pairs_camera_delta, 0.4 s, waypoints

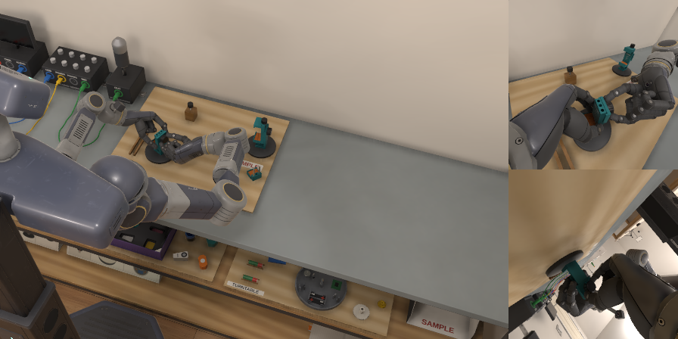R -272 -89 1788, -77 -50 39, -58 80 -13, 10, tips 15 30 124, 15 64 125, 7 45 63, -10 42 56, -22 42 51. L -298 -90 1823, 50 81 30, -63 58 -51, 28, tips 15 -25 124, 24 -66 125, 7 -68 125, -10 -43 56, -22 -42 51. Base. Camera 2255, 3 -63 -78

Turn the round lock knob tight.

R: position x=+0 y=+1 z=-1 rotation rx=-0.1 ry=+0.0 rz=+0.0 grip=+6 thumb thumb_x=+0 thumb_y=-4 thumb_z=+0 index index_x=+0 index_y=+4 index_z=+0 middle middle_x=+0 middle_y=+0 middle_z=+0 ring ring_x=+0 ring_y=-1 ring_z=+1 little little_x=+0 little_y=+0 little_z=+0 | L: position x=+0 y=+0 z=+0 rotation rx=+0.1 ry=+0.4 rz=-0.5 grip=-14 thumb thumb_x=+1 thumb_y=-21 thumb_z=-6 index index_x=-1 index_y=+10 index_z=-3 middle middle_x=+0 middle_y=+10 middle_z=-3 ring ring_x=+0 ring_y=+0 ring_z=+0 little little_x=+0 little_y=+0 little_z=+0 | base forward=+0 left=+0 turn_left=+0.0
